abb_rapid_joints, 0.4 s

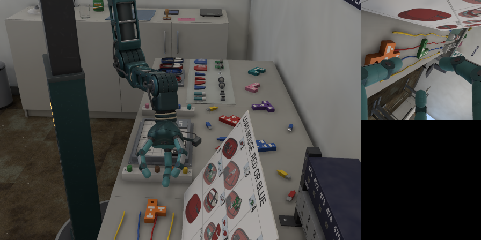R joints 84 6 96 -6 -81 34, 56 -489 102, -35 -80 -49, -32 -39 87, 61, tips 0 -39 152, 33 19 153, -33 19 152. Torso joints 756. Base. Camera -187 -1251 687, 31 82 -47, 94 -35 0
MoveAbsJ [84.2,5.8,96.3,-5.6,-81.1,34.2], vmax, fine, tool0;
g_MoveTo 60.8;
Set_thumb [0.0,-39.0,152.3];
Set_index [33.5,19.3,152.8];
Set_middle [-33.4,19.3,152.4];
Set_torso [756.1];
Set_base [0.0,0.0,0.0];

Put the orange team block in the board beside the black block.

MoveAbsJ [86.5,13.2,87.9,-0.2,-74.6,74.3], vmax, fine, tool0;
g_MoveTo 61.0;
Set_thumb [0.0,-39.1,152.3];
Set_index [33.4,19.5,152.7];
Set_middle [-33.3,19.5,152.3];
